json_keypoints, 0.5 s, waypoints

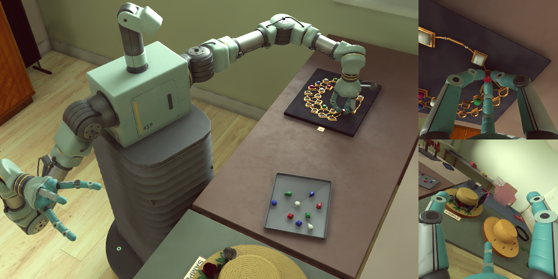R 314 -383 293, 90 43 -7, 43 -90 5, 142, tips 0 -82 147, 71 41 147, -71 41 147. L 329 672 34, 0 0 -100, 96 -29 0, 13, tips 0 14 146, 14 -8 146, -13 -8 146. Base. Camera 1154 -557 1222, -60 43 -68, 62 78 -6
{"right": {"points": [206.0, -434.4, 301.9, 279.2, -310.1, 289.0, 349.1, -456.1, 297.8], "thumb": [0.0, -81.8, 146.7], "index": [70.7, 40.8, 146.7], "middle": [-70.7, 40.8, 146.7]}, "left": {"points": [329.7, 672.4, 154.1, 345.4, 667.6, 34.1, 313.4, 677.4, 34.2], "thumb": [0.0, 13.5, 146.2], "index": [13.6, -7.6, 146.2], "middle": [-13.0, -7.8, 146.2]}, "base": [0.0, 0.0, 0.000]}

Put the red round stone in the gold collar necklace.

{"right": {"points": [206.0, -434.1, 301.9, 279.2, -309.8, 289.1, 349.1, -455.8, 297.9]}, "left": {"points": [329.4, 671.7, 155.5, 349.0, 665.7, 35.5, 309.2, 677.9, 35.6], "thumb": [0.0, 17.3, 146.3], "index": [16.6, -8.9, 146.4], "middle": [-16.0, -9.3, 146.4]}, "base": [-0.1, 0.0, 0.000]}
